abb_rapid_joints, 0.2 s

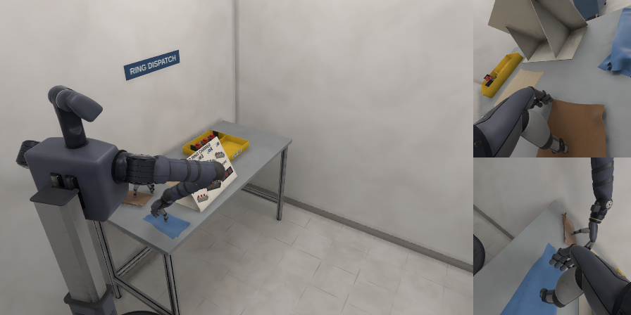R joints 63 41 -121 106 9 -24 45, 382 -97 77, 13 -5 -99, 35 94 0, 51, tips 15 14 124, 21 80 125, 4 80 125, -12 80 122, -28 83 109. L joints 43 16 -57 39 82 -37 -55, 613 126 26, 1 -1 -100, -61 79 -1, 87, tips 14 4 125, 21 -97 126, 4 -99 125, -13 -100 122, -28 -99 105. Torso joints 933. Base. Camera -835 -792 1246, 84 20 -51, 23 -97 0
T_ROB_R: MoveAbsJ [62.9,41.3,-120.8,106.2,9.3,-24.2,44.9], vmax, fine, tool0;
T_ROB_R: g_MoveTo 51.5;
T_ROB_R: Set_thumb [15.0,13.8,124.3];
T_ROB_R: Set_index [21.1,80.2,125.1];
T_ROB_R: Set_middle [3.9,80.3,125.5];
T_ROB_R: Set_ring [-12.2,80.5,121.9];
T_ROB_R: Set_little [-27.7,83.2,109.1];
T_ROB_L: MoveAbsJ [42.5,15.7,-57.2,39.3,81.9,-37.0,-55.3], vmax, fine, tool0;
T_ROB_L: g_MoveTo 87.3;
T_ROB_L: Set_thumb [14.4,4.3,124.7];
T_ROB_L: Set_index [20.7,-97.0,126.4];
T_ROB_L: Set_middle [4.4,-99.1,125.2];
T_ROB_L: Set_ring [-12.7,-99.9,121.8];
T_ROB_L: Set_little [-27.7,-99.2,104.9];
Set_torso [932.9];
Set_base [0.0,0.0,0.0];

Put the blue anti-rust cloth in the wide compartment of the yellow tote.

T_ROB_R: MoveAbsJ [62.5,41.2,-120.4,105.9,9.1,-24.5,45.2], vmax, fine, tool0;
T_ROB_R: Set_thumb [15.3,14.2,124.3];
T_ROB_R: Set_index [21.0,80.0,125.1];
T_ROB_R: Set_middle [4.0,80.5,125.5];
T_ROB_R: Set_ring [-12.2,80.1,121.8];
T_ROB_R: Set_little [-27.6,83.3,109.1];
T_ROB_L: MoveAbsJ [42.3,18.0,-58.3,44.9,79.9,-38.4,-51.8], vmax, fine, tool0;
T_ROB_L: g_MoveTo 82.5;
T_ROB_L: Set_thumb [14.9,1.9,124.7];
T_ROB_L: Set_index [20.7,-96.9,125.5];
T_ROB_L: Set_middle [4.4,-97.1,125.2];
T_ROB_L: Set_ring [-12.7,-95.2,121.8];
T_ROB_L: Set_little [-27.6,-96.0,106.8];
